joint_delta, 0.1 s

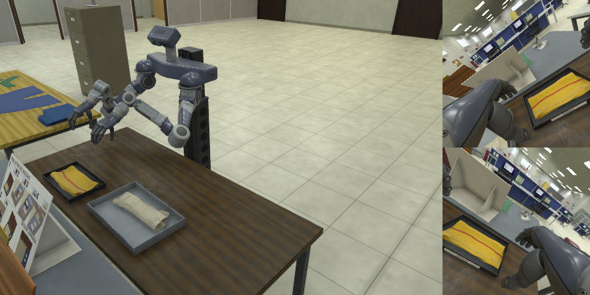R joints 20 58 -43 102 19 -94 37, 581 -103 233, 26 7 -96, 97 0 26, 80, tips 15 -1 124, 21 94 125, 4 94 125, -12 95 122, -28 96 107. L joints 32 70 -60 103 32 -88 51, 579 113 233, 26 -7 -96, -97 -1 -26, 80, tips 15 1 124, 21 -94 125, 4 -94 126, -12 -95 121, -28 -96 107. Torso joints 532. Base. Camera 1235 1575 990, -63 -62 -48, -70 72 -1

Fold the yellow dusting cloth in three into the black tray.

done
